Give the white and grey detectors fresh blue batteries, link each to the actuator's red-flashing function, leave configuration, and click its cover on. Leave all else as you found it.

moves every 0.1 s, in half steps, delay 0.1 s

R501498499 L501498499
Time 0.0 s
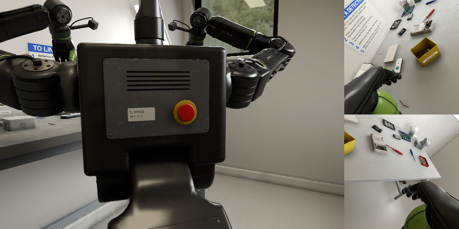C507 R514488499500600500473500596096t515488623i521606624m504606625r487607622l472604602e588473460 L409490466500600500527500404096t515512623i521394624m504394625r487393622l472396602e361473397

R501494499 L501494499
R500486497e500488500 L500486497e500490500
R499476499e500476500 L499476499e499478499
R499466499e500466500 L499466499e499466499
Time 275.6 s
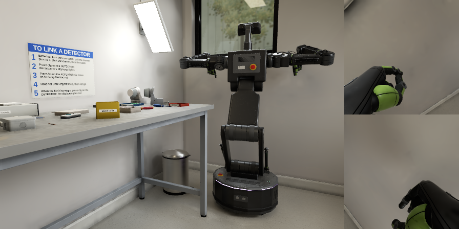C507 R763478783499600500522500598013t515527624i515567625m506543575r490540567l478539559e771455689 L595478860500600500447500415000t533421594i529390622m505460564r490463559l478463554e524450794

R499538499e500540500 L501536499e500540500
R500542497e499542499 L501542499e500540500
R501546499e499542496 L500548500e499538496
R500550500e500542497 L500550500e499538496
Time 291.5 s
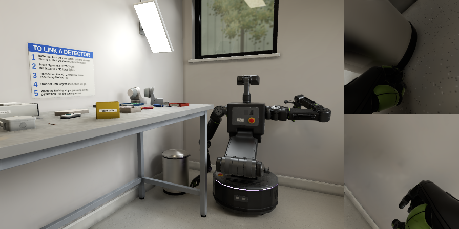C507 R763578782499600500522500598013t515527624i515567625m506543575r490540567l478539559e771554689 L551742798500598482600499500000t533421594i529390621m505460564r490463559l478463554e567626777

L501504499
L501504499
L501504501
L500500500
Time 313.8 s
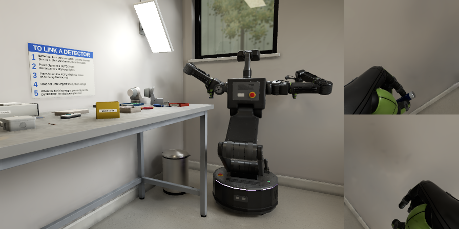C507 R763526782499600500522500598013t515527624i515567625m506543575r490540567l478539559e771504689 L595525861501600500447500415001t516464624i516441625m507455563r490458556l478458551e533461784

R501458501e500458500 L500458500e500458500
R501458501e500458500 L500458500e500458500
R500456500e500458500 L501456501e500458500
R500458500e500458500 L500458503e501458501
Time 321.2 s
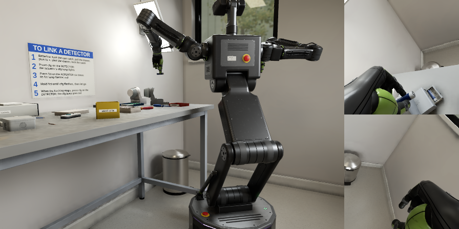C507 R651473709500600499464501593013t515527624i515567625m506543575r490540567l478539559e706450635 L467474683501600500503500400001t516464624i516441625m507455563r490458556l478458551e455407582

B483554533
B484550531
B486544527
B489538523
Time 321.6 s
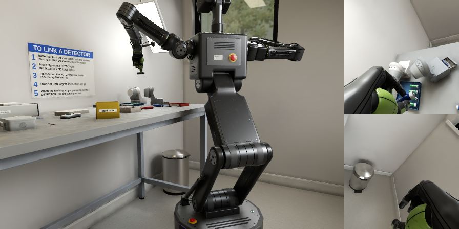C507 R618473704500600500455500589013t515527624i515567625m506543575r490540567l478539559e681450636 L438474658501600500513500401001t516464624i516441625m507455563r490458556l478458551e437407558

B491531520
B493524515
B495516510
B498508505
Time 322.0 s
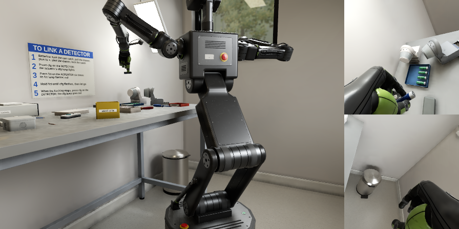C507 R601473699500600500450500587013t515527624i515567625m506543575r490540567l478539559e669450635 L423473644501600500518500402001t516464624i516441625m507455563r490458556l478458551e429407546

hold
hold
hold
hold
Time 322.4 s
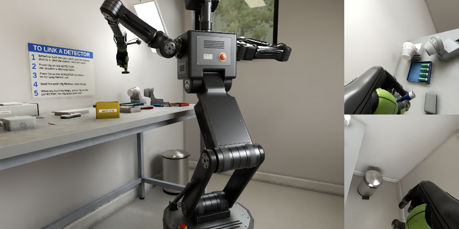C507 R600474699500600499450500587013t515527624i515567625m506543575r490540567l478539559e669450635 L423473643501600500519500402001t516464624i516441625m507455563r490458556l478458551e429407545

hold
hold
Le486526494
Le473552490
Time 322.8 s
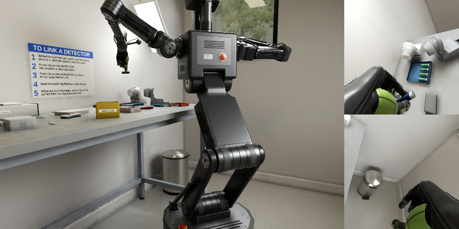C507 R599473699500600499450500587013t515527624i515567625m506543575r490540567l478539559e669450635 L422473643501600500519500402001t516464624i516441625m507455563r490458556l478458551e429407545

Le469564488
Le470568492
L500500500e472570497
Le474572502
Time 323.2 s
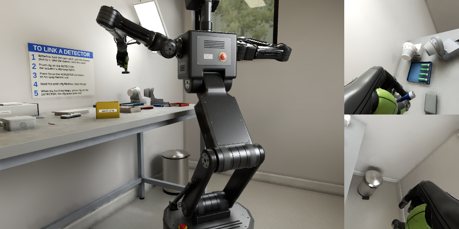C507 R599473699500600499450500587013t515527624i515567625m506543575r490540567l478539559e669450635 L422473643501600500519500402001t516464624i516441625m507455563r490458556l478458551e422420543

Le477570505
Le481566510
L501498499e484564512
R492500497499500501500t500494500i500507500 L507502502500508500500e487556515
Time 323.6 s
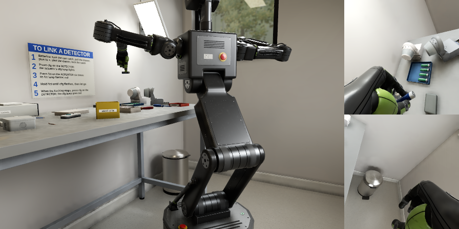C507 R599474699500600499450500587013t515527624i515567625m506543575r490540567l478539559e669450635 L422473643501600500519500402001t516464624i516441625m507455563r490458556l478458551e417439545

R466502491497502506500 L520508512500526500500
R440506483497504511500t500495500 L531518518499542501500
R411508477495508515500 L538522522499552501500
R390508472494508517500 L543524525501556499500
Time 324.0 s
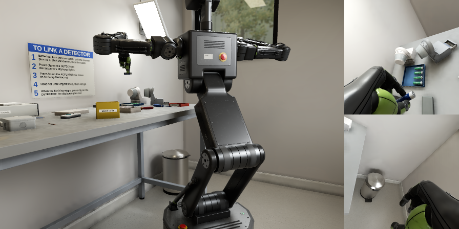C507 R590474697494600498452499588022t515521624i515573625m506543575r490540567l478539559e667448641 L427476646500600500496500400001t516464624i516441625m507455563r490458556l478458551e414455553

R383510468493508518500 L543524525504556496500
R383508468492508521500 L539522521509554495500
R385508466492508521500e443468577 L536518521512550489500
R383510465492510521500 L534520518514546483500
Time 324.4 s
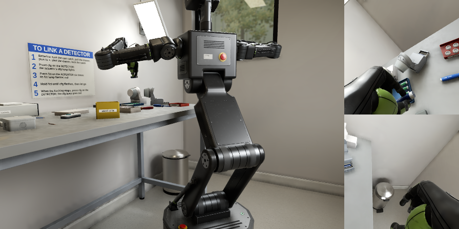C507 R563477690480598493458498591023t515521624i515573625m506543575r490540567l478539559e656441658 L437481651504600504455505411001t516464624i516441625m507455563r490458556l478458551e414468563

R382510466492510521500 L529518516519542476500
R383510465492510521500 L527516513523538469500
R383508465492510521500e397486574 L522516512526534464500
R383508465492508521500e390494567 L520516512528532460500
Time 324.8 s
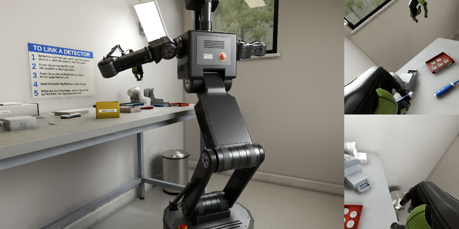C507 R537479683465593489465497594023t515521624i515573625m506543575r490540567l478539559e636437676 L444486655527595514434529431001t516464624i516441625m507455563r490458556l478458551e417479567

R385510466494508520500e379504558 L520516512529532458500
R386510468492510521500e377514548 L522516512528530460500
R386510465492510521500e375520537 L522518512528530460500
R386510465492510521500e375524526 L522518515529530458500
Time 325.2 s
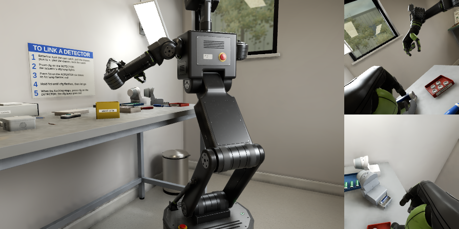C507 R513481677453587488470498595023t515521624i515573625m506543575r490540567l478539559e616438685 L448489658556580522434559453001t516464624i516441625m507455563r490458556l478458551e423490572

R386510465492510521500e378530514 L522518515528530457500
R388510467492508521500e384536503 L524516513526530461500
R392510468494508520500e387540492 L521514513522526468500
R404508470495508518500e400534485 L517508509515518478500
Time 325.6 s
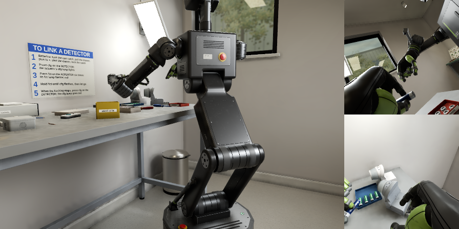C507 R486484670439578486477499597023t515521624i515573625m506543575r490540567l478539559e588445689 L454492661583552520450585483001t516464624i516441625m507455563r490458556l478458551e432501585

R430506476497506514500e425522486 L510504502507508490500
R458504485497504508500 L504498499501502499500
R482500493
hold
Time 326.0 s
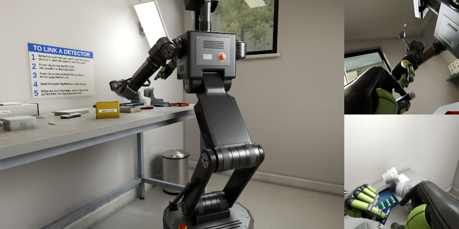C507 R468486665431571487482500598023t515521624i515573625m506543575r490540567l478539559e571450686 L456493662589542516459591493001t516464624i516441625m507455563r490458556l478458551e436503591

hold
hold
hold
L503498497
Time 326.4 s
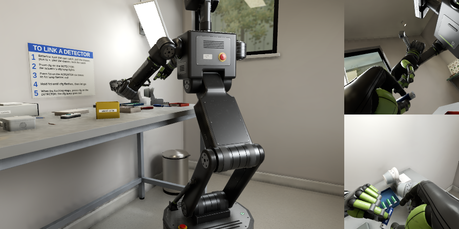C507 R468486665431571487482500598023t515521624i515573625m506543575r490540567l478539559e571450686 L456493663589542516459591492001t516464624i516441625m507455563r490458556l478458551e436503591

L504496496
hold
hold
R490500493501502501500 L504498499
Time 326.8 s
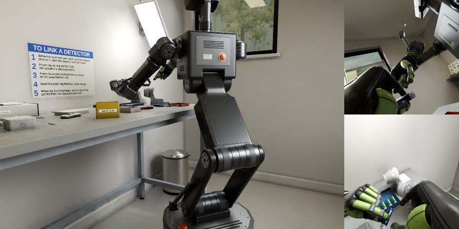C507 R468486665431571487482500598023t515521624i515573625m506543575r490540567l478539559e571450686 L456493662589542516458591492001t516464624i516441625m507455563r490458556l478458551e436503591

R478502485
R472504482499502501500
R473506487499502501500
R482510490
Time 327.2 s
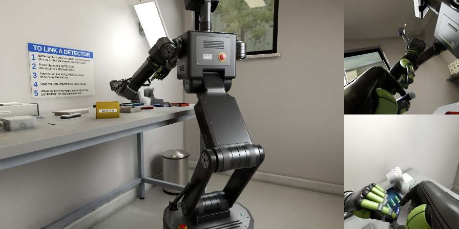C507 R463487663430571488483500599023t515521624i515573625m506543575r490540567l478539559e566452684 L456493662589542516459591492001t516464624i516441625m507455563r490458556l478458551e436503591

R489512494
hold
R501500499
hold
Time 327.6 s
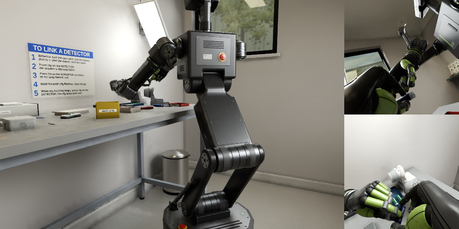C507 R460489662430570488484500599023t515521624i515573625m506543575r490540567l478539559e563454683 L456493662589542516458591492001t516464624i516441625m507455563r490458556l478458551e436503591

hold
R501500499t500499500
R501502499
R500506500
R500506500e494500497
R500506500e494500497
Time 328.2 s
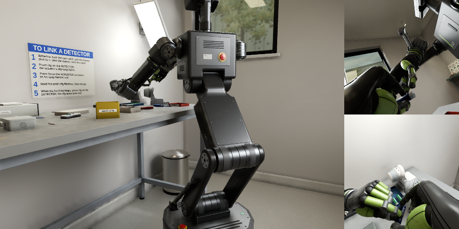C507 R460490662430570488484500599024t515520624i515574625m506543575r490540567l478539559e562454683 L456493662589542516458591492001t516464624i516441625m507455563r490458556l478458551e436503591

R501506501e494500497
R504496499i500501501
hold
hold
